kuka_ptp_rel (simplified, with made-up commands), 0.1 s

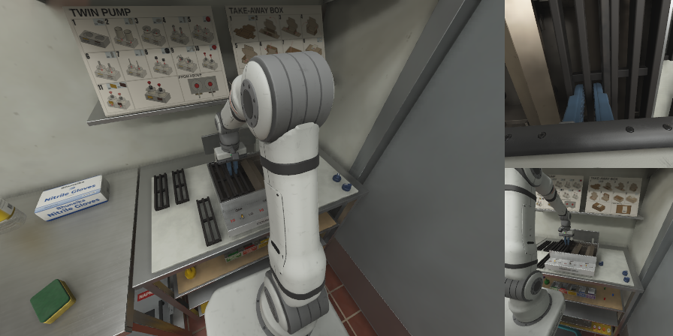R joints -2 15 112 0 53 0, 518 15 1035, 0 0 -100, -4 100 0, 12. Torso joints 506. Base. Camera 1 121 1542, 68 -25 -68, -35 -94 0

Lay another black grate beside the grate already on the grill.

PTP_REL {A1 -0.01, A2 -0.70, A3 -0.64, A4 0.00, A5 1.33, A6 0.01}
GRIP(23.7)
